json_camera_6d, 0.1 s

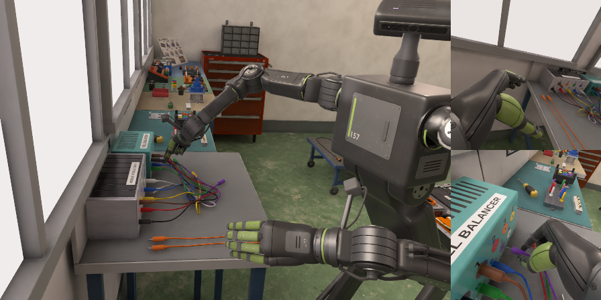R -230 33 1429, -51 82 27, -9 -37 93, 2, tips 16 34 124, 16 57 126, 6 45 63, -10 43 56, -22 42 51. L 66 163 729, -38 20 91, 92 18 34, 96, tips 15 12 123, 21 -106 124, 4 -106 125, -13 -107 122, -28 -104 102. Base. Camera 602, 6 -93 -36
{"right": {"position": [-0.230, 0.033, 1.429], "rotation": [-0.857, -0.443, -0.262, -0.093, -0.367, 0.926], "gripper": 0.002, "thumb": [0.016, 0.034, 0.124], "index": [0.016, 0.057, 0.126], "middle": [0.006, 0.045, 0.063], "ring": [-0.010, 0.043, 0.056], "little": [-0.022, 0.042, 0.051]}, "left": {"position": [0.066, 0.163, 0.729], "rotation": [0.094, -0.964, 0.247, 0.922, 0.178, 0.344], "gripper": 0.096, "thumb": [0.015, 0.012, 0.123], "index": [0.021, -0.106, 0.124], "middle": [0.004, -0.106, 0.125], "ring": [-0.013, -0.107, 0.122], "little": [-0.028, -0.104, 0.102]}, "base": [0.000, 0.000, 0.000]}

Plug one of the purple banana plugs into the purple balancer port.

{"right": {"position": [-0.230, 0.033, 1.429], "rotation": [-0.857, -0.444, -0.260, -0.092, -0.366, 0.926], "gripper": 0.000, "thumb": [0.017, 0.043, 0.122], "index": [0.017, 0.047, 0.123], "middle": [0.006, 0.045, 0.063], "ring": [-0.011, 0.043, 0.055], "little": [-0.022, 0.042, 0.051]}, "left": {"position": [0.066, 0.164, 0.729], "rotation": [0.093, -0.964, 0.247, 0.922, 0.177, 0.343], "gripper": 0.096, "thumb": [0.015, 0.012, 0.123], "index": [0.021, -0.106, 0.124], "middle": [0.004, -0.106, 0.125], "ring": [-0.013, -0.107, 0.122], "little": [-0.028, -0.104, 0.102]}, "base": [0.000, 0.000, 0.000]}
